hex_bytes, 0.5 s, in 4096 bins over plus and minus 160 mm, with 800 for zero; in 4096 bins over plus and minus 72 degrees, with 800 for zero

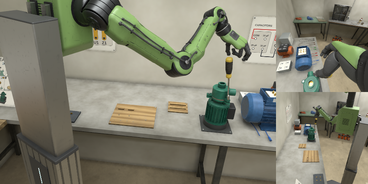R 460 352 1067, 24 90 37, 78 5 -63, 56, tips 15 11 124, 24 82 125, 6 82 125, -10 40 66. Base. Camera 767, 1 46 89, 100 -2 0

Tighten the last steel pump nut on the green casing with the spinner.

78378A76281F69F6826B5800800800800800800800800800800800800800800800
